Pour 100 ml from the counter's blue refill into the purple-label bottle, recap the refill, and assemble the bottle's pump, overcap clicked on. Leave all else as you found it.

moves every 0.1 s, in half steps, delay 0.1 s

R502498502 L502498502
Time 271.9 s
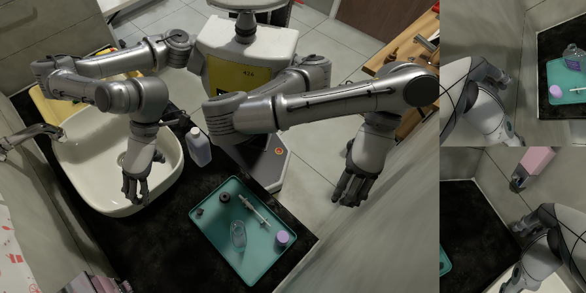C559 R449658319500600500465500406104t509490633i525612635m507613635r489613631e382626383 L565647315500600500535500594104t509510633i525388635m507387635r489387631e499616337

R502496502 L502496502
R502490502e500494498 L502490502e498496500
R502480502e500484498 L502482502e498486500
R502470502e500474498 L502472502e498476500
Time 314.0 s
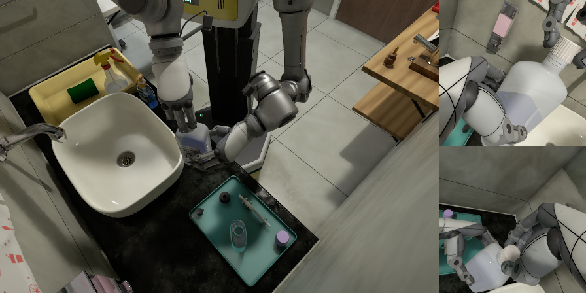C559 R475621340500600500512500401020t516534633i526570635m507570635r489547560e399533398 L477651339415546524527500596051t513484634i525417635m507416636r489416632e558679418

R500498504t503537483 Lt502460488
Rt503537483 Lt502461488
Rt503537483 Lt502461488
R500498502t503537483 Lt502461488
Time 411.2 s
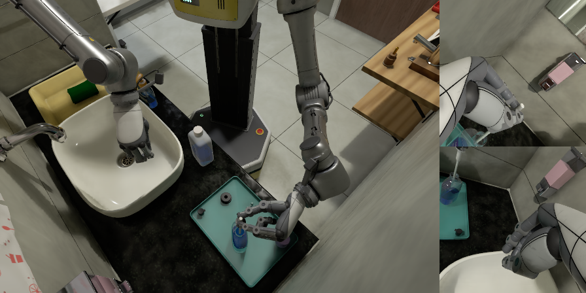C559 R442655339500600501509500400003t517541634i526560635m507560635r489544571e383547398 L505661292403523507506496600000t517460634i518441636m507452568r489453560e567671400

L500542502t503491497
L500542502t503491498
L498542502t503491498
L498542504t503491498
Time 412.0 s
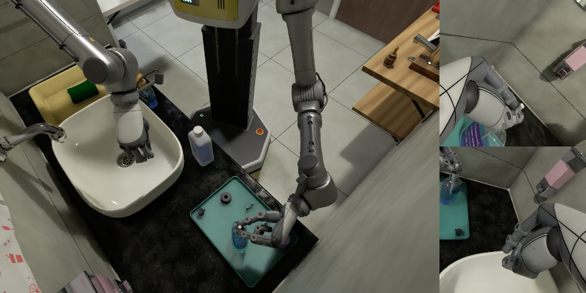C559 R442655339500600500509500400003t517541634i526560635m507560635r489544571e383547398 L505679292403523507506496600000t517460634i518441636m507452568r489453560e565673402

Lt503491497
L500500502t503491497
Lt503491497
Lt503491498
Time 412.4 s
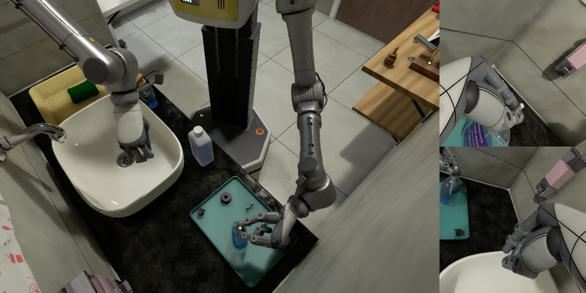C559 R442655339500600501509500400003t517541634i526560635m507560635r489544572e383547398 L505680292403524507506496600000t517460634i518441636m507452568r489453560e565673402

Lt503493498i501507497
Lt501498499i500502499
Lt500500499i500499500
Lt500501500
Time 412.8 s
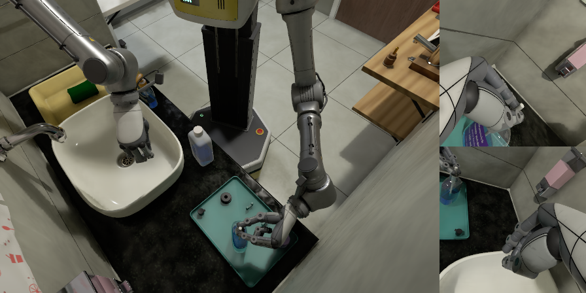C559 R442655339500600501509500400003t517541634i526560635m507560635r489544572e383547398 L506680292403524507506496600000t517461634i518440636m507452568r489453560e565673402

Lt500501500i500499500
Lt500501500i500499500
Lt500503500i500497500
Lt499506500i499492500m500500502r500501503
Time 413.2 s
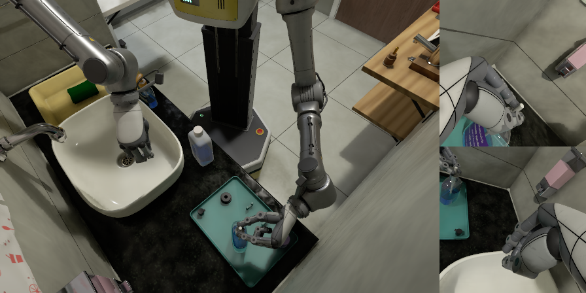C559 R442655339500600501509500400003t517541634i526560635m507560635r489544572e383547398 L506680292403524507506496600001t516462634i518439636m507452568r489453560e565673402

Lt499507500i499491499m500500505r500503506
Li499494499m500501504r500503508
Lt500501500m500501507r500502507
Lm500500505r500501505
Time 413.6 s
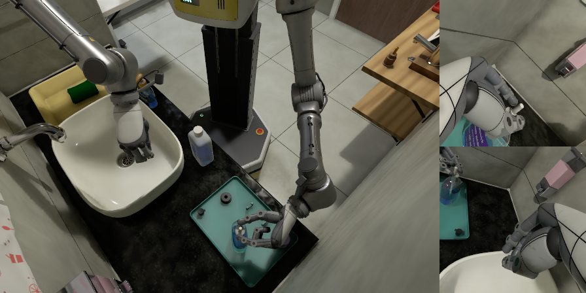C559 R442655339500600501509500400003t517541634i526560635m507560635r489544572e383547398 L506680292403524507506496600011t515469634i517431635m507452572r489456567e565673402

Lm500499504r500500503
Lm500500502r500500502
Lm500500502
Lm500500502
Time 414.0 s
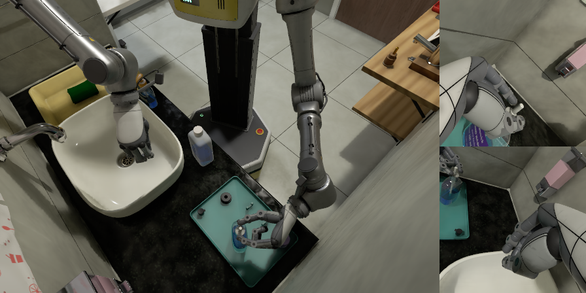C559 R442655339500600501509500400003t517541634i526560635m507560635r489544571e383547398 L506680292403524507506496600011t515468634i517430635m507453577r489457571e565673402

Lm500500502
L500496502
L504494502
L518488501
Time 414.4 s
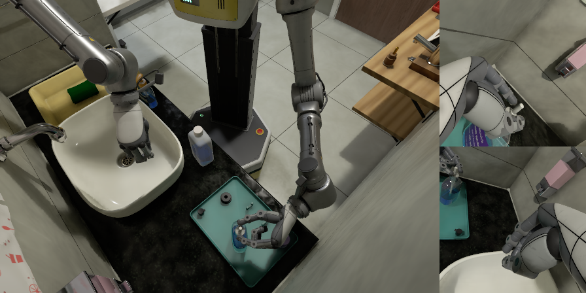C559 R442655339500600501509500400003t517541634i526560635m507560635r489544571e383547398 L506680292403524507506496600011t515468634i517430635m507453579r489457571e565673402

L530484502
L532484502
L526486501
L514490501
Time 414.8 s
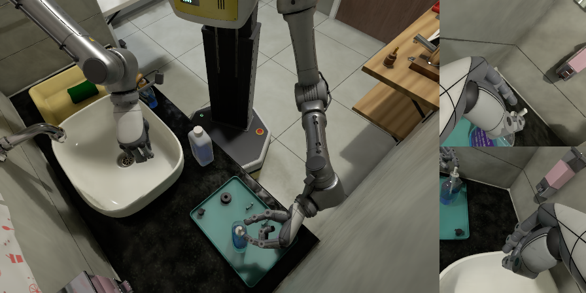C559 R442655339500600501509500400003t517541634i526560635m507560635r489544571e383547398 L512678291403524507506496600011t515468634i517430635m507453579r489457571e569671402

hold
hold
hold
Lt499505501i500494502m499500505
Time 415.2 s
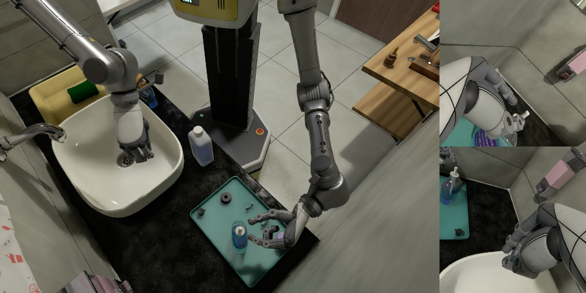C559 R442655339500600501509500400003t517541634i526560635m507560635r489544572e383547399 L513677291403524507506496600011t515468634i517430635m507453579r489457571e569671402

Lt497517503i500483503m498496523
Lt495531501i502469501m498473546
Lt495535498i505467498m500450547
Lt496526496i508475496m501441530
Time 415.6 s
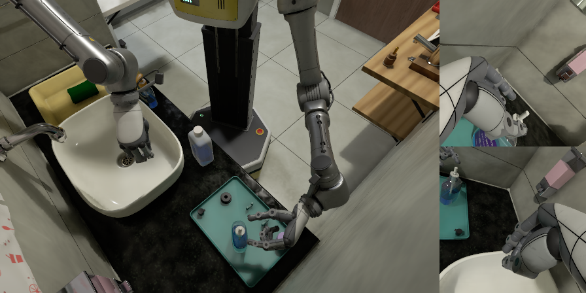C559 R442655339500600501509500400003t517541634i526560635m507560635r489544572e383547398 L513677291403524507506496600051t512491637i518406638m505441616r489457571e569671402

Li507488498m501463510
Lm501480501
Li501499500
hold
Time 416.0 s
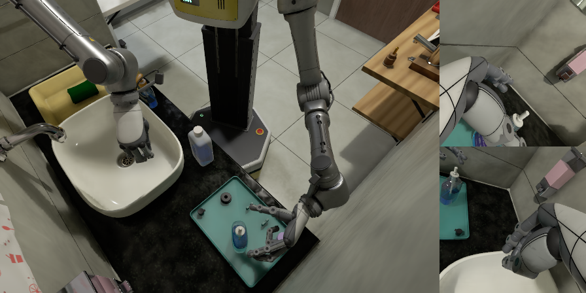C559 R442655339500600501509500400003t517541634i526560635m507560635r489544571e383547398 L513677291403524507506496600104t509510633i526388635m506390635r489457571e569671402

L498496504500500498500t501495501i500503501m500504500
L496486506498500492500t501492501i500507500m500508500
L493472510497502486500t502489500i500510500m500511500
L487458519497502476500t502489500i500510499m500511500e512494497
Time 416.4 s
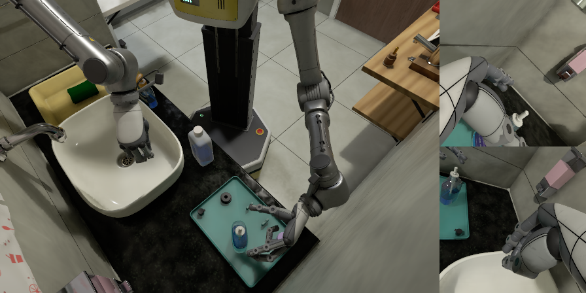C559 R442655339500600501509501400003t517541634i526560635m507560635r489544572e383547398 L512676292404527507506496600094t510504634i525394636m507394635r489457571e571671402

L480452529496502468500t502489500i500509500m500511500e514494499
L472458541496504464500t502490500i500510500m500511500e512496501
L468468546496504464500t502489500i500510500m500511500e510498501
L467482550494502464500t502489500i500511500m500511500e504500504
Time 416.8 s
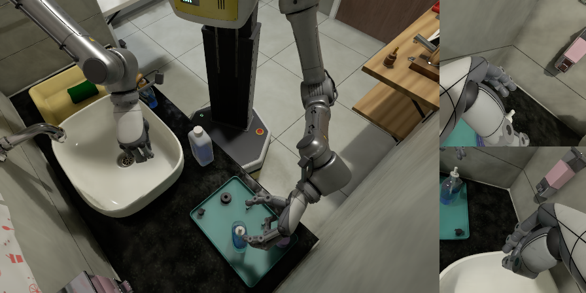C559 R442655339500600501509501400003t517541634i526560635m507560635r489544572e383547399 L508668298413549508507497600067t512490634i525406635m507408635r489457571e573670403

L467496552494504464500t502490500i500511500m500510500e500502506
L467508552496504464500t500497500i500505500m500505500
L467516552496504464500t500498500i500505500m500503500
L467522550496504464500t500501500i500501500m501500500
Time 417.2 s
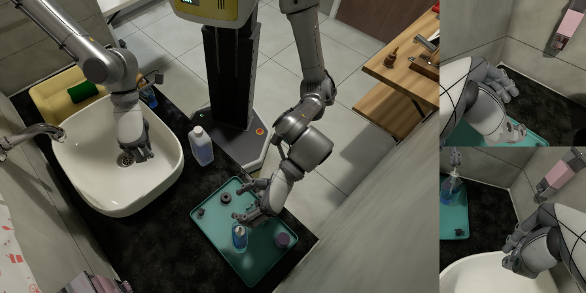C559 R442655339500600501509501400003t517541634i526560635m507560635r489544571e383547398 L503669308429570507508499600047t513481634i525417635m507419635r489457571e573671405

L469528548496504464500t500492499i500505499m500504499r500500499
L472532545496504462500t500500501i500501500m500501500r500500501
L472536545496504462500t500498500i500501500m500501500r500500501
L474540541496504464500t500501501m500499501r500500501
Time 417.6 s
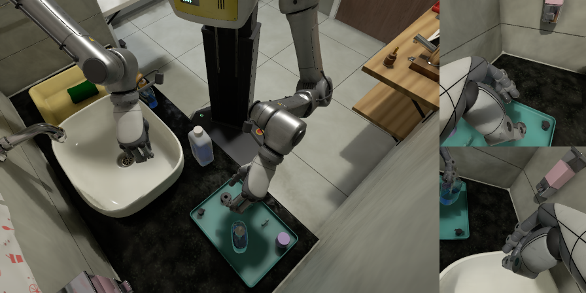C559 R442655339500600501509501400003t517541634i526560635m507560635r489544572e383547398 L498675317448585505510500600040t514477634i525421635m507421635r489457571e571672406

L476544539496504464500
L480546533496504462500
L485550527496504462500
L489554519496504464500
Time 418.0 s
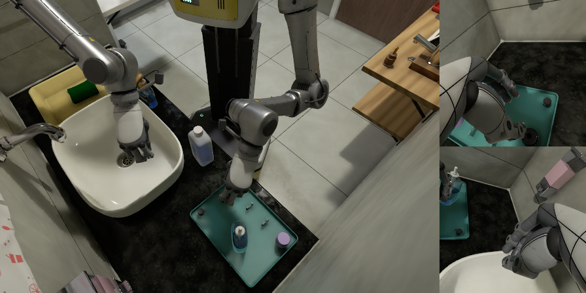C559 R442655339500600501509500400003t517541634i526560635m507560635r489544572e384547398 L494685324472596503512500599042t514478634i525420635m507420635r489457572e567674406

L493550514496502466500
L498538506495502474500
L500526502497502482500
L502514500
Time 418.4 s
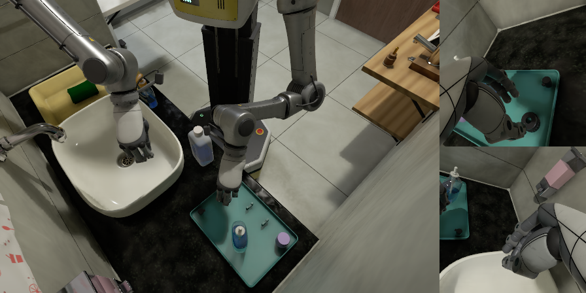C559 R442655339500600500509500400003t517541634i526560635m507560635r489544572e384547398 L494696327497600500514500599042t514478634i525420635m507420636r489457572e564674405

hold
hold
hold
L500506504
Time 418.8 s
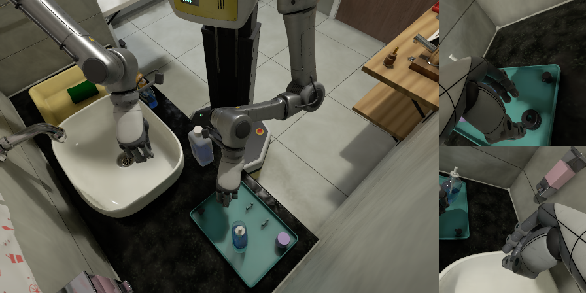C559 R442655339500600500509500400003t517541634i526560635m507560635r489544571e383547398 L494698326500600500514500599042t514478634i525420635m507420636r489457572e564674405

L500518504500500498500
L500532504
L500542502
L500546502
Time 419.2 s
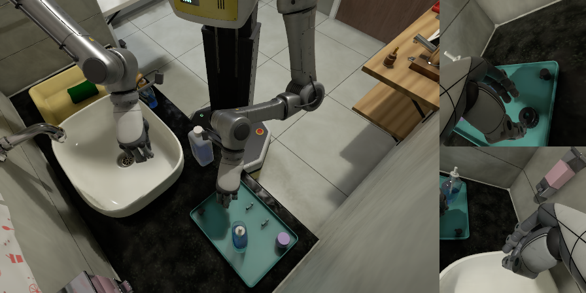C559 R442655339500600500509500400003t517541634i526560635m507560635r489544571e383547398 L494702327501600500514500599042t514478634i525420635m507420636r489457572e564675406

L500540502
L500530502
L500522502
hold
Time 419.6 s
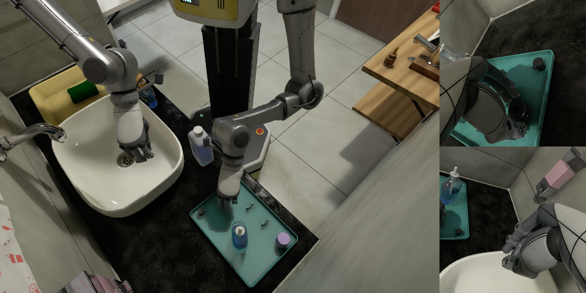C559 R442655339500600500509500400003t517541634i526560635m507560635r489544571e383547398 L494711327501600500514500599042t514478634i525420635m507420636r489457572e563676409

L500502504
Lt500501500
hold
Lt500497500m500502500
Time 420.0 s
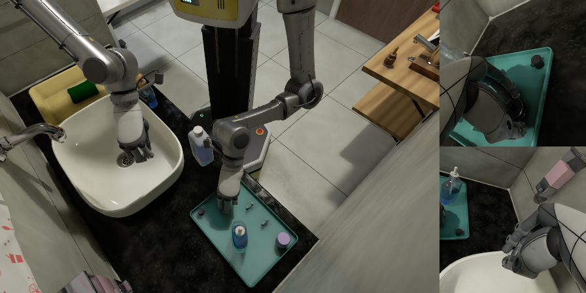C559 R442655339500600500509500400003t517541634i526560635m507560635r489544572e383547398 L494712327501600500514500599042t514478634i525420635m507420636r489457572e564676409

Lt501494500i500504500m500505500
L500500502i500508500
Lt501494500i500504501m500506500
Lt501493499i500504500m500505499
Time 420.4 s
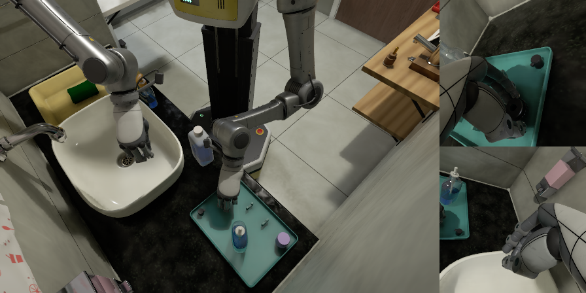C559 R442655339500600500509500400003t517541634i526560635m507560635r489544572e383547398 L494712327501600500514500599035t514476635i525425635m507424636r489457572e564676409

Lt501490498i500503499r500500499
Lt503474492i499511497m500510496r500500497
Lt504461485i498518494m499516493
Lt504462485m499516493r500500497
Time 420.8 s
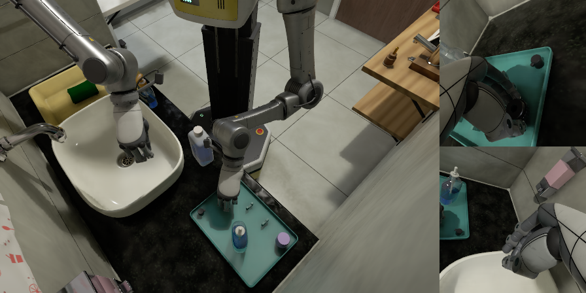C559 R442655339500600500509500400003t517541634i526560635m507560635r489544572e383547398 L494712327501600500514499599031t515474634i526426635m507427635r489457571e564676409

Lt504464486i497519494m499517493r500500497
Lt503466487m500516494r500500497
Lt503468489i497518495m500515495r500500497
Lt502471490i498515496m500513496r500500497
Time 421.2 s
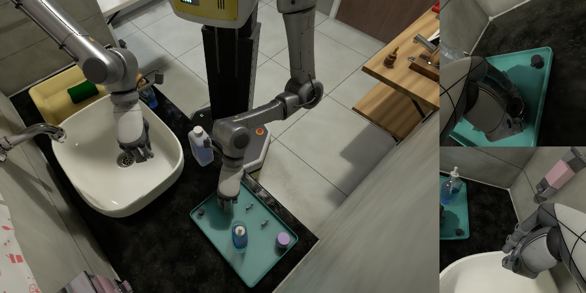C559 R442655339500600500509500400003t517541634i526560635m507560635r489544571e383547398 L494712327500600500514500599029t515472634i526426635m506428634r489457566e564676410

L500498502t502475492i498513496m500511496r500499497
L500490502t501478493i498512497m500510496r500499497
L500478500500498500500t501482495i499509498m500508497r500499497
L502450494500492500500t500487497i499508498m500505498r500499498e491494478
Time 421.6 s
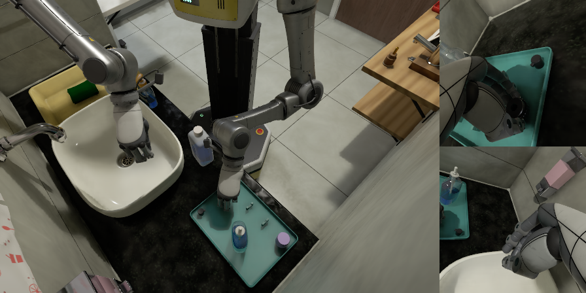C559 R442655339500600501509500400003t517541634i526560635m507560635r489544571e383547398 L494711327500600500514500599030t515472634i526426635m507427635r489456563e563676409

L505424486500484500500t500486497i499509498m500506498e482492467
L507406472500480500500t501482495i498511497m500508497r500498499e470488452
L512402461500476500500t501476493i498513496m500510496e463486442
L517404449500474500500t502472491i498515496m500512496e461480434
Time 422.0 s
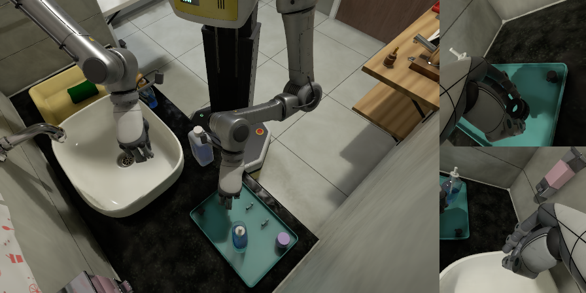C559 R442655339500600500509500400003t517541634i526560635m507560635r489544572e383547398 L496698324500600500505500600030t515473634i526426635m507427635r489454561e561675404

L519408441500476498500t502469489i498516495m499513495
L521412435500476498500t502468489i498517495m499513495
L526418429500474498500t502469489
L526424425500474498500t502469490
